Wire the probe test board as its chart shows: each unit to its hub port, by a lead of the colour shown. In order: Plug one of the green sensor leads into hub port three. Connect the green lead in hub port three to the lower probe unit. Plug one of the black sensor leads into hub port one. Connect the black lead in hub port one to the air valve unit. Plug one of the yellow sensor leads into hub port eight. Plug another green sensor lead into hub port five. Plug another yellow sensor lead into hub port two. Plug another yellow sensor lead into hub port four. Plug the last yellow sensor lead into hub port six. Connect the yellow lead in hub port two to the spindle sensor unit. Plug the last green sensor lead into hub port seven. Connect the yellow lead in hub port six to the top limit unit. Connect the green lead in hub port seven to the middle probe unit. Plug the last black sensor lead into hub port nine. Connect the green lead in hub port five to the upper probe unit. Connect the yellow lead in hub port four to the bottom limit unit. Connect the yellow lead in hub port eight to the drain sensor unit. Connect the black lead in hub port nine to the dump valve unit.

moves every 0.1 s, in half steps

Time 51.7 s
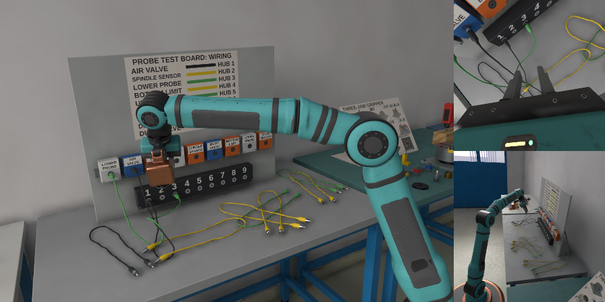C518 R451594498497592539600501504033

R647504513502586498500
R651502522502590498500
R650504525502592498500
R652504524501592497500
R652504522501594497500
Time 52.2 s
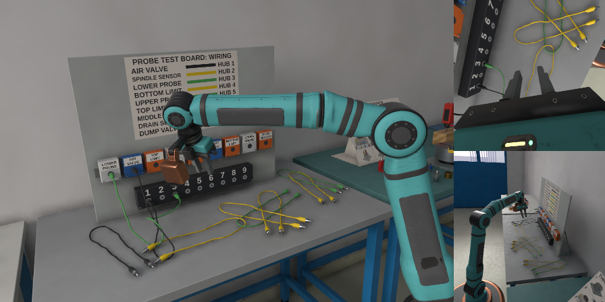C518 R479596502520591535586501448033

R650502522501594497500
R649502523500594497500
R647504521500594497500
R646506518501592496500
R642510518500592496500
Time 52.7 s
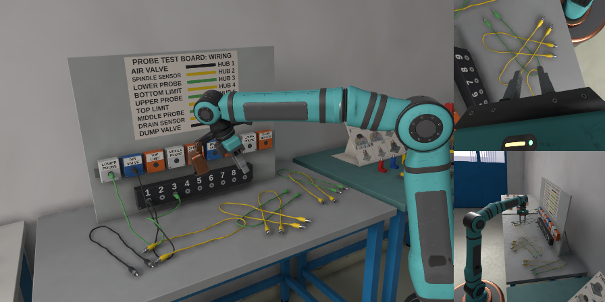C518 R510597506539591515534501406033

R635522517499586496500
R625538517498582498500
R611562514498572498500
R597582512500564498500
R585598509500556498500
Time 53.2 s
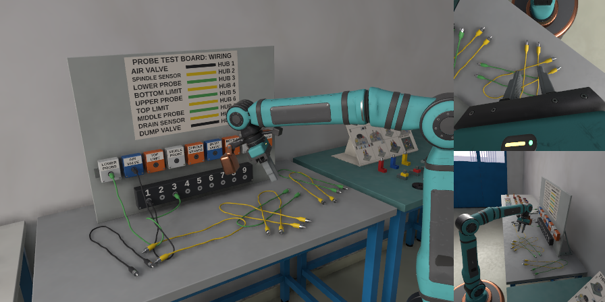C518 R537609510542590488472500404033

R575602508499550498500
R562590507499542498500
R549570506500532500500
R531546504500520500500
R519524500500510500500
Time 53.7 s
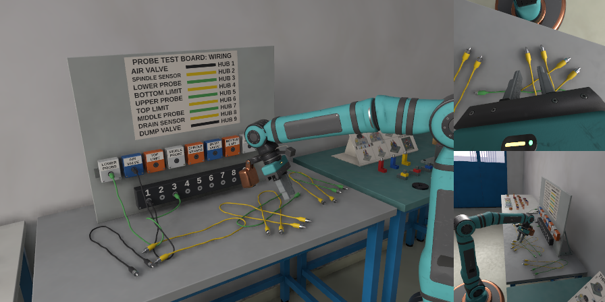C518 R548625511539589476448500414033

R509508499
hold
hold
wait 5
R507508496
R513518491
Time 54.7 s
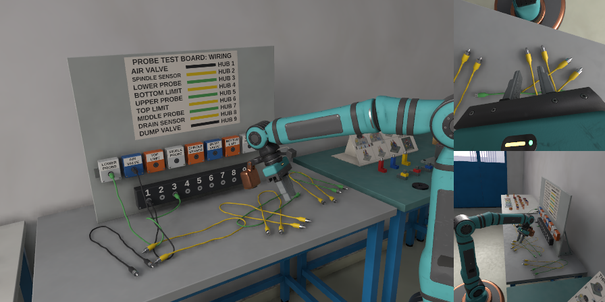C518 R548626511539589476448500415033

R527536482
R536550479500500500497
R541562475
R536564479501498502500
R528558484
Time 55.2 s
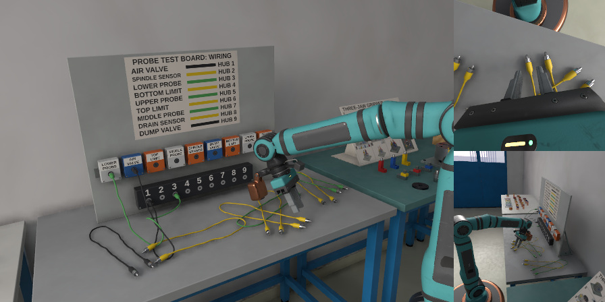C518 R555637507539589476448500415030

R516548492
R508534495500500500500
R503522498
R502510499
hold
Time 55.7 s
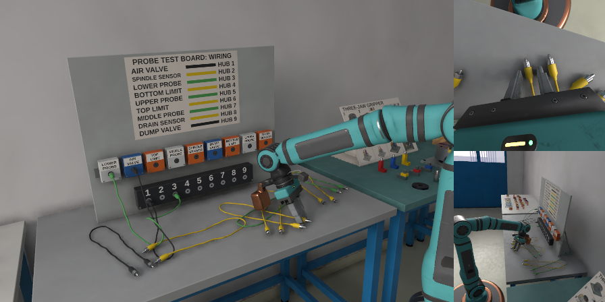C518 R557645506539589476448500414030

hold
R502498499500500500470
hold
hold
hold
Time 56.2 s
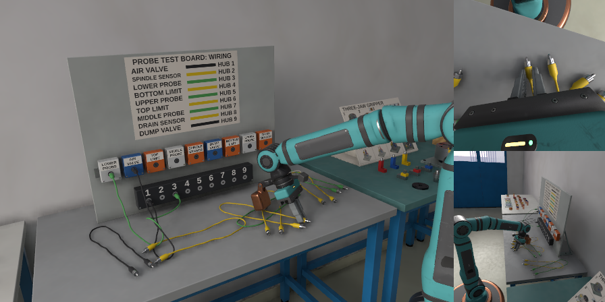C518 R557645506539589476448500414013

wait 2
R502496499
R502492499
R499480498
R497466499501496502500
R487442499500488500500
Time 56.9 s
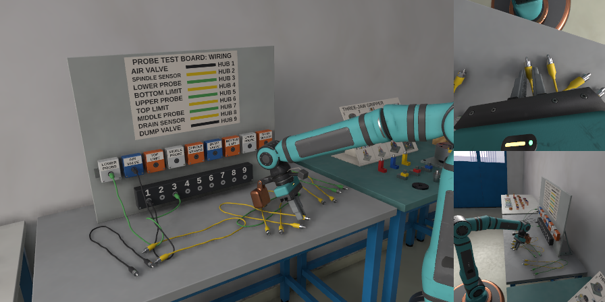C518 R557641506539589477449500414013

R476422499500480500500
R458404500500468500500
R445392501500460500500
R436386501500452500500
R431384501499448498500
